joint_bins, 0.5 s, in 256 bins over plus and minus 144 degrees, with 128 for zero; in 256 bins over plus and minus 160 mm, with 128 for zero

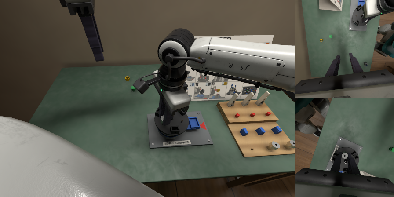R joints 96 -3 -95 86 -84 86 -48, 386 91 123, 0 0 -100, 69 72 0, 23. L joints 122 63 -93 103 -69 111 -5, 399 329 308, 0 0 -100, -75 -66 0, 39. Torso joints 396. Base. Camera 140 34 512, 59 29 -76, 44 -90 0

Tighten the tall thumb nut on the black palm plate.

130 128 125 128 130 126 178 0 128 128 128 128 128 128 128 77 128 128 128 128
